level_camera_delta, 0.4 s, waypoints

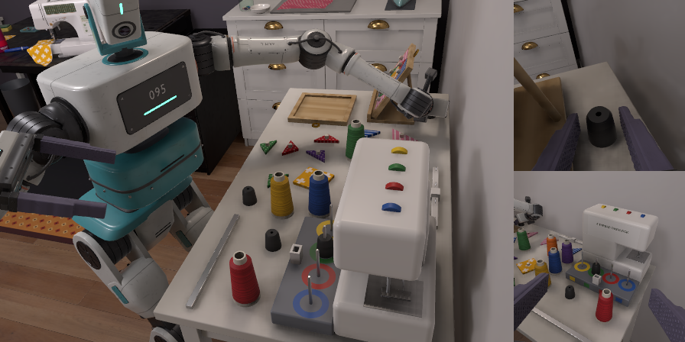R -292 396 591, 90 40 15, 14 7 -99, 128. L 460 679 1247, 43 50 75, 87 0 -49, 50. Base. Camera 703, -6 56 82, 99 11 0

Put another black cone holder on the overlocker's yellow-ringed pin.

L500500500500500500477 B500500500
